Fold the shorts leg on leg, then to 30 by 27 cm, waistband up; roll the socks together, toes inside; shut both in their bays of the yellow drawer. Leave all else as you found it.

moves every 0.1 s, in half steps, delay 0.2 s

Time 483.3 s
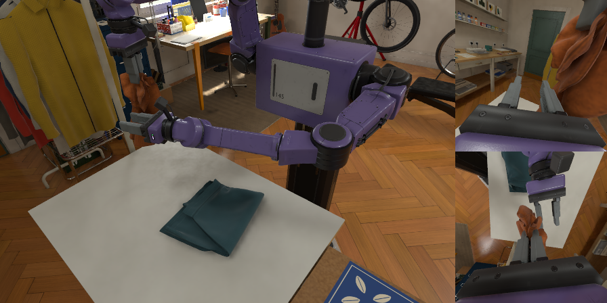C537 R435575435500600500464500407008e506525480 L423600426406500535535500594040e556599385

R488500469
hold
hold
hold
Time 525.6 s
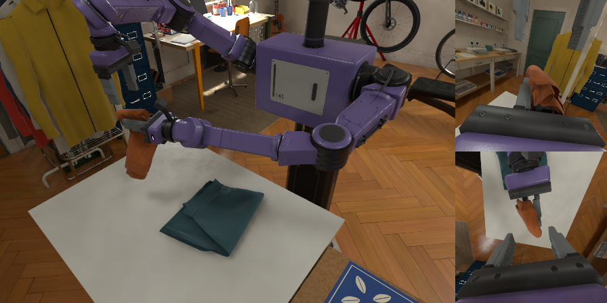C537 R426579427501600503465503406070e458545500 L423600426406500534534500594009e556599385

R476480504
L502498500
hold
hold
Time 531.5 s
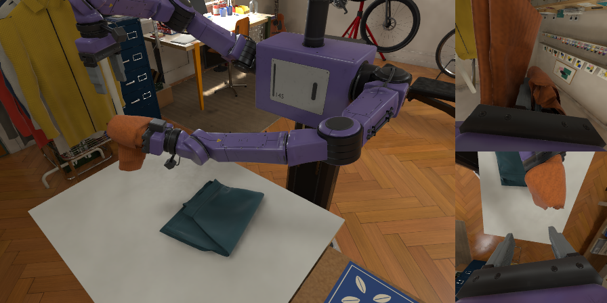C537 R420574428500600501465501406070e458545498 L425594407404479517485488402009e559592381

hold
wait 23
L500500500512504499500
L500500500524506496500
L500500500543510493500
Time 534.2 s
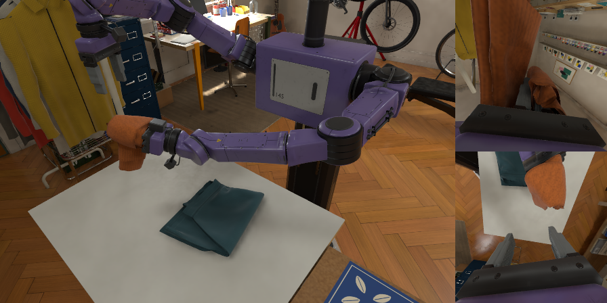C537 R420574428500600501465501406070e458545498 L425594407404479517485489402009e559592381

L500500500559512490500
L502500500573516487500
L502500500583518485500e506524498
L502500500589520484500
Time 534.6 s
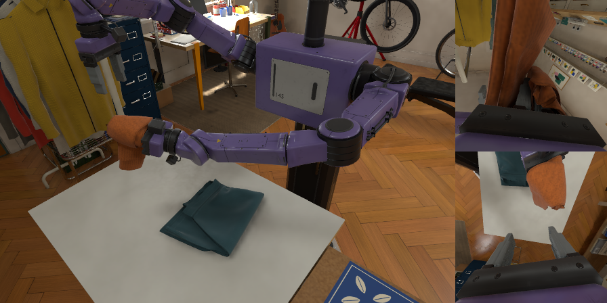C537 R420574428500600501465501406070e458545498 L425594407404479518480512403009e559593381

L500498500591520484500
L500500500593520482500
L500500500593520482500e502524502
L500500500593520482500
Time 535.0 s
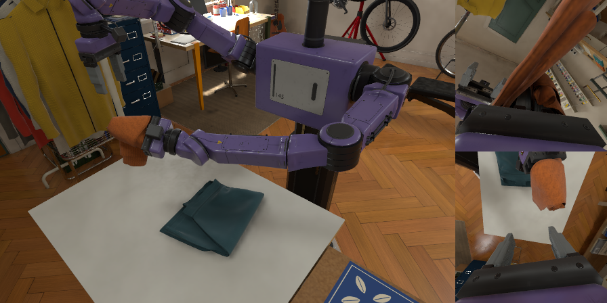C537 R420574428500600501465501406070e459545498 L425594407404479518473561426009e560597381

L502500500593520484500
L502498500593520484500
L502500500593520484500
L500498500593520484500e504524504
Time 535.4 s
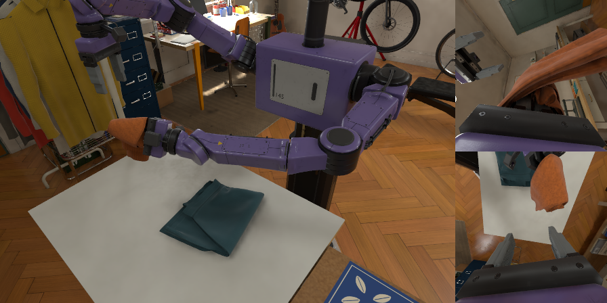C537 R420574428500600501465501406070e459545498 L425594407404480518474589462009e560600381

L500500500593520484500
L500500500593520484500
L500500500593520484500
L500500500591520484500e502522506
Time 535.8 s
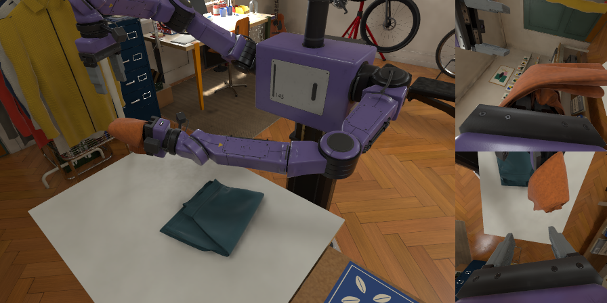C537 R420574428500600501465501406070e459545498 L425594407404479517481597513009e560603382

L502498500591520484500
L502500500593520482500
L502498502593520482500
L500500500593520484500e500504502
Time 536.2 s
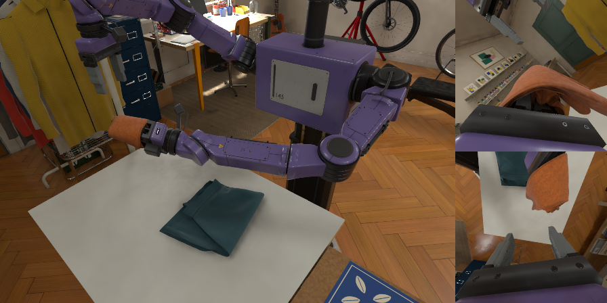C537 R420574428500600501465501406070e459545498 L425594407404479518494580560009e560606383

L500500502591520484500
L500498500587518486500
L500500500581518485500
L500500500567514488500
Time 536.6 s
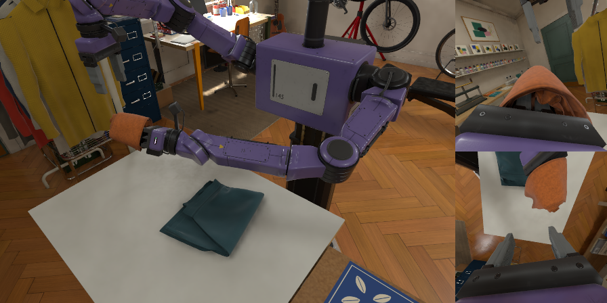C537 R420574428500600501465501406070e459545497 L425594407404479518509536593009e560608383

L500498498551512491500
L500500500532508494500
hold
hold
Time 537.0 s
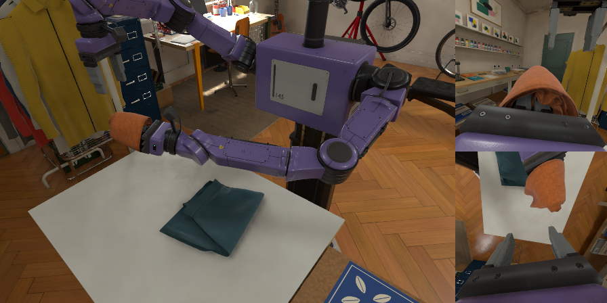C537 R420574428500600501465501406070e459545497 L425594407404479518517505598009e560610384

hold
hold
hold
hold
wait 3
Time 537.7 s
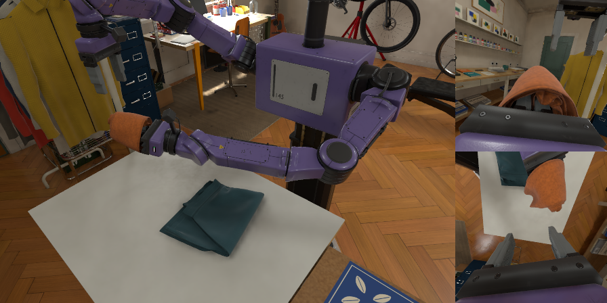C537 R420574428500600501465501406070e459545497 L425594407404479518518502598009e560610384

hold
hold
hold
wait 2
L502500500
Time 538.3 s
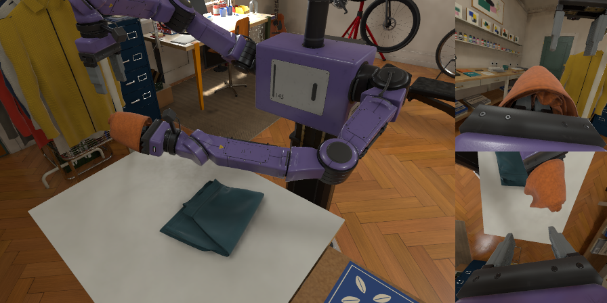C537 R420574428500600501465501406070e459545497 L425594407404479518518502598009e560610384

hold
hold
hold
hold
hold
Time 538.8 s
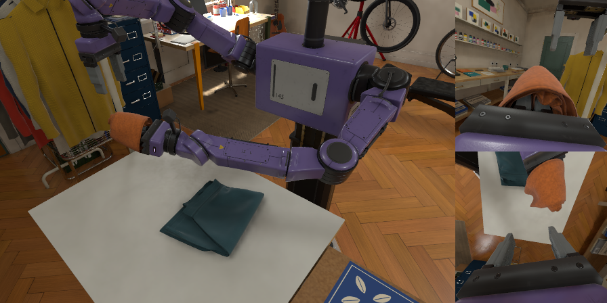C537 R420574428500600501465501406070e459545497 L425594407404479518518502598009e560610384

hold
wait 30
R509500487498498500524
R520500471498494500500
R533502450498490500500
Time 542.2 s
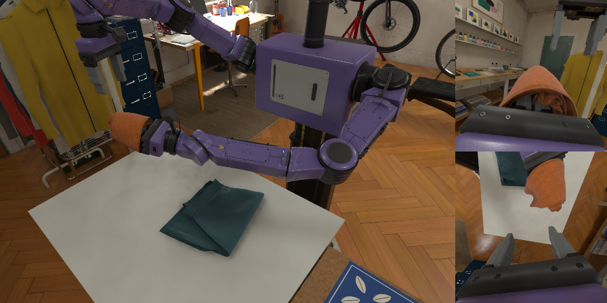C537 R420574428500600501465501406070e459545497 L425594407404479518518502598009e560610384

R542504437500488500500
R547508431500486500500
R545514433498484500500
R534520444498482500500e506514462
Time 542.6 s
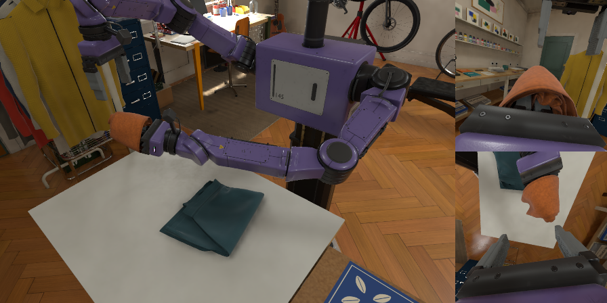C537 R425575421500600501470501405094e460545493 L425594407404479518518502598009e560610384

R523524457498482500500
R512532473
R503540482498492500500
R501544490
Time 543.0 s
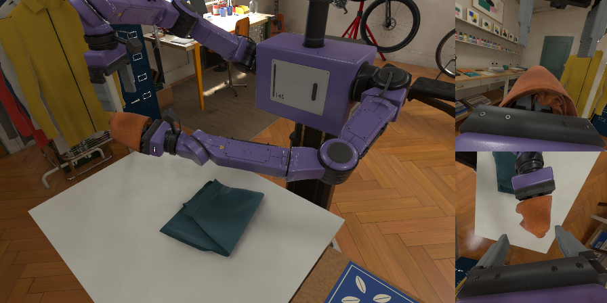C537 R430578412500600500479500402094e462547486 L425594407404479518518502598009e560610384

R498540496
R498528500
hold
R500506500
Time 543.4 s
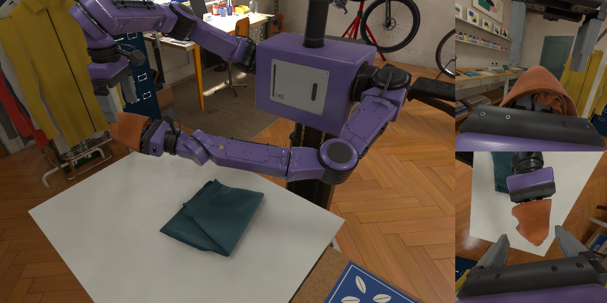C537 R430585410500600500482500402094e460549487 L425594407404479518518502598009e560610384

hold
hold
hold
hold
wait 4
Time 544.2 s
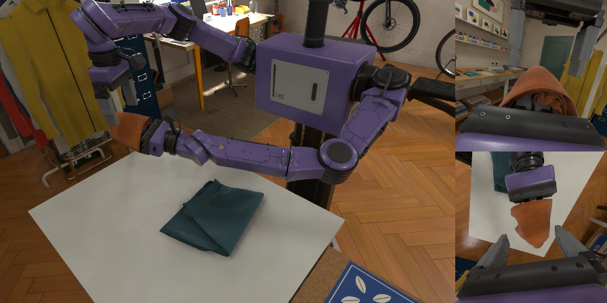C537 R430586410500600499481499402094e460549487 L425594407404479518518502598009e560610384

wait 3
R500506500
R498512498
R496520496
R496528494502500502500
R496534494
R496538494e488518499
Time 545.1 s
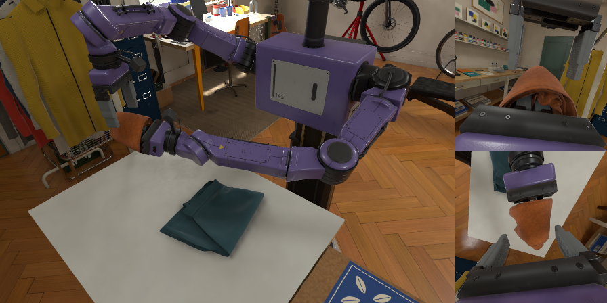C537 R430588410500600499482500402094e460550487 L425594407404479518518502598009e560610384

R494538496500500500500
R494540498
R494538500
R494536500
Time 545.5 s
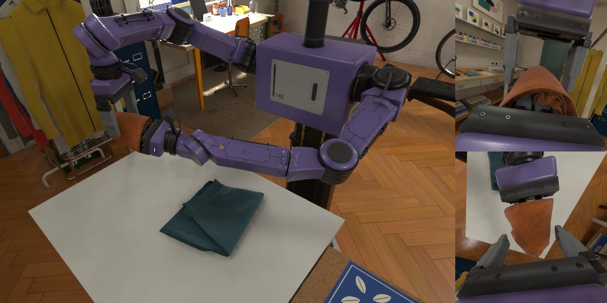C537 R429594409500600500482500402094e458552487 L425594407404479518518502598009e560610384

R496530502
R496524502500500500491
R498516500
R498508498500500500490
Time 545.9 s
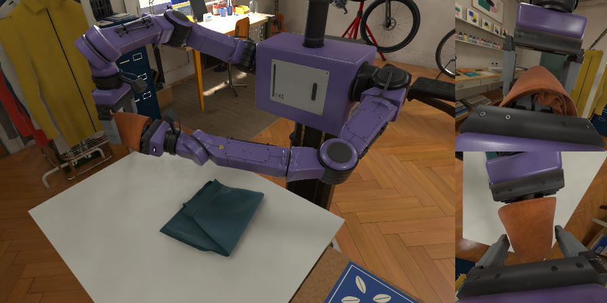C537 R428600409500600500482500402084e456554488 L425594407404479518518502598009e560610384

R500502496
R500500494500498500490
R500500494500500500490
R500500496500500500490
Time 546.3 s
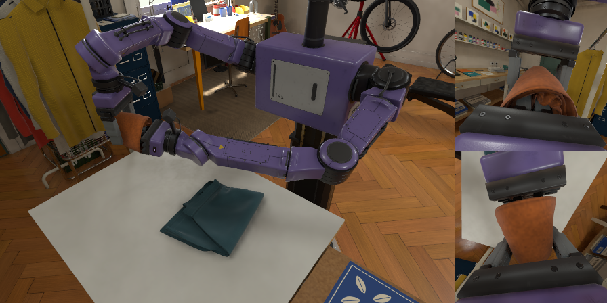C537 R428601409500600500482500402065e456555487 L425594407404479518518502598009e560610384

R498500496500500500490
R500500498500500500490
R500500496500498500490
R500500498
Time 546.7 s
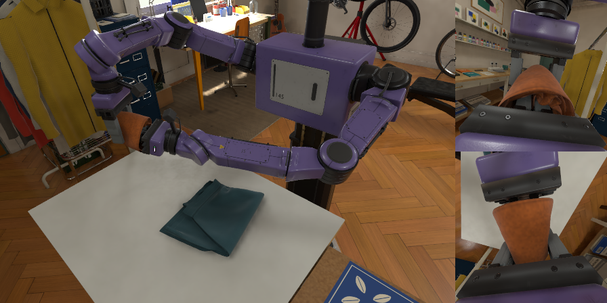C537 R427601408500600500482500402050e457555486 L425594408404479518518502598008e560610384

hold
hold
R500498500500500500507
hold
hold
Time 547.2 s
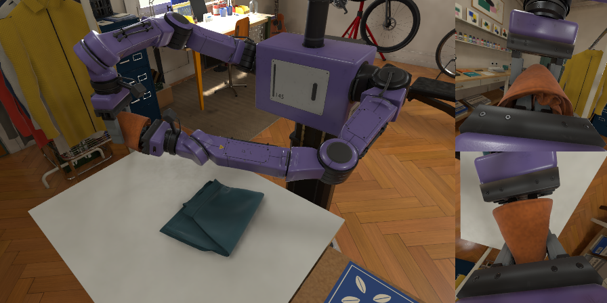C537 R427601407500600500482500402051e457555485 L425594407404479518518502598008e560610384

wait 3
R500500502500500500509
hold
R500500502500500500509
hold
R500498500500498500509
hold
R502500500500500500509
hold
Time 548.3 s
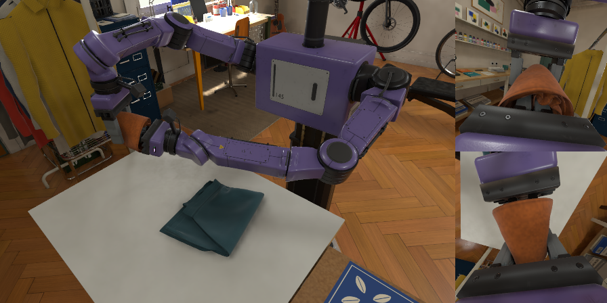C537 R427601407500600500482500402052e457555485 L425594407404479518518502598008e560610384

R502500500500500500509
hold
R500498500500500500509
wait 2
R500500502
hold
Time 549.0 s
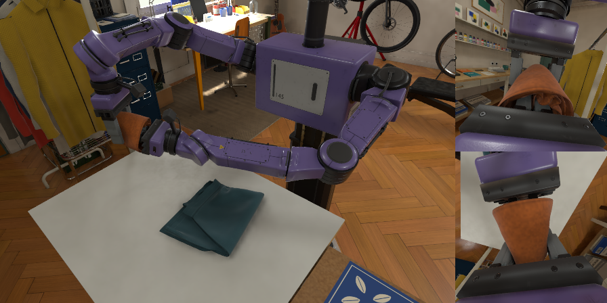C537 R427601407500600500482500402053e457555485 L425594407404479518518502598009e560610384

hold
R500500500500498500509
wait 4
L500498500500500500514
L500498500500500500505
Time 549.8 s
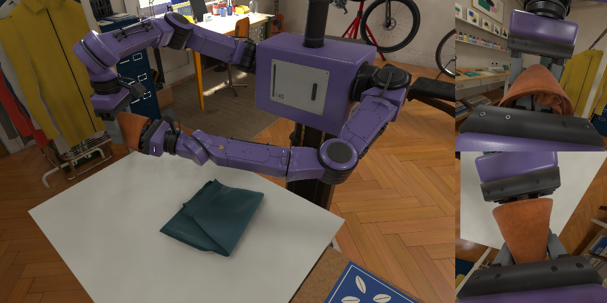C537 R427601407500600500482500402053e457555485 L425594407404479518518502598009e560610384

R502500502500500500509
R502500502500500500497
R502498502500500500497 L504500500
R502500500500500500497 L506500498
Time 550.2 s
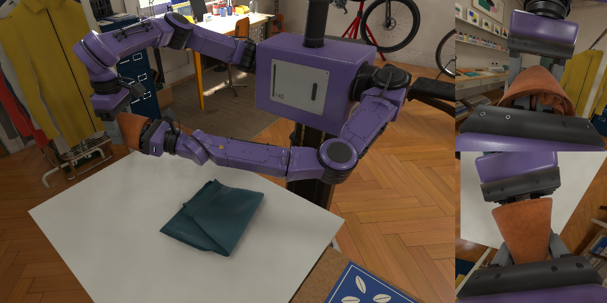C537 R427601407500600500482500402054e457555485 L425594407404479518518502598011e560610384

L508502499
L512502497
L516502497
L518504497
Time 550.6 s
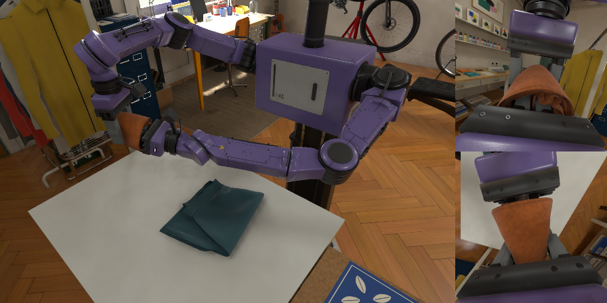C537 R428601407500600500482500402054e457555485 L425594407404479518518502598011e561610384

R496498504500500502496 L520504497
R496498504500500502509 L520504497
R494498504500500502497 L516504497
L512502497
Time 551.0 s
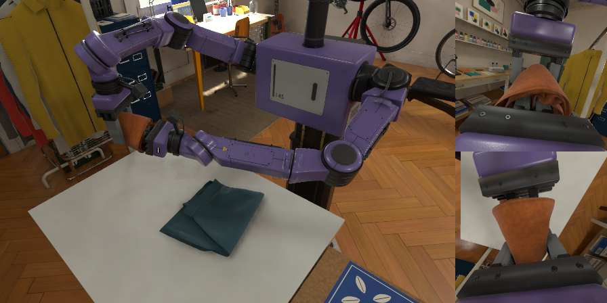C537 R428601407500600500482500402052e457555485 L428594407404479518518501598012e563610381

R496498502
R496498502500500500496
R498498502500500500509
R498498502500500500497
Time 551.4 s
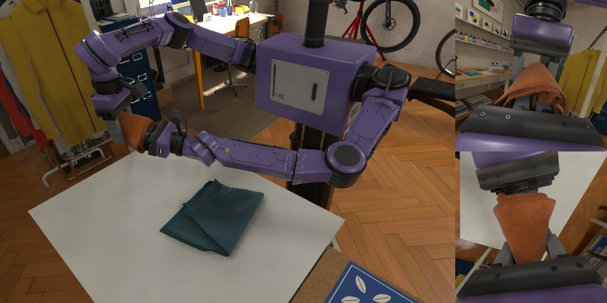C537 R428601407500600500482500402051e457555486 L429595407404479518518502598012e564610381

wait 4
R496500502500500500496
R496500502500500500509
R496500502500500500497
hold
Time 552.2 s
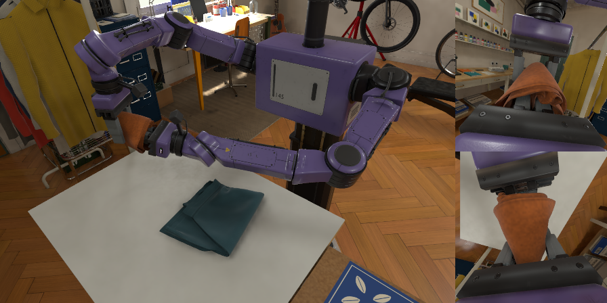C537 R428601407500600500482500402049e457555486 L429595407404479518518502598011e564610381

hold
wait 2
R498498502502502500509
hold
R498498502500500500509
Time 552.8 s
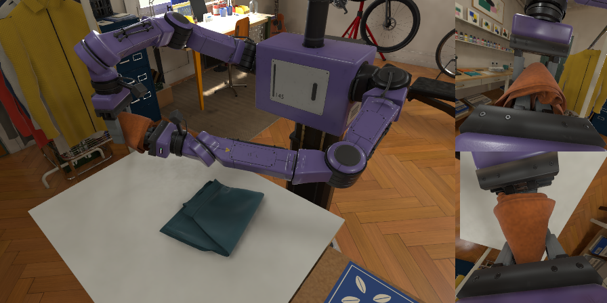C537 R428601407500600500482500402050e457555485 L429595406404479518518502598012e564610381

hold
R498500502500500500509
hold
R500500500500500500509
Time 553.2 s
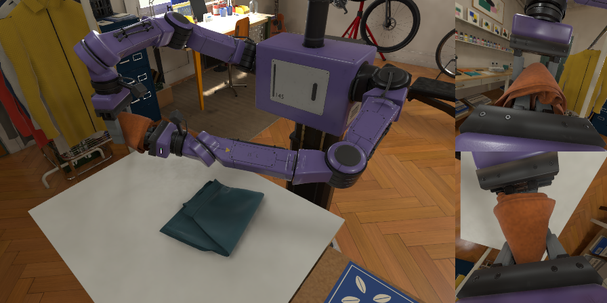C537 R428601407500600500482500402051e457555485 L429595406404479518518502598012e564610381

hold
R500500500500500500509
hold
R500498502500500500509
R500500500
R500500500500500500509
hold
R500500500500500500509
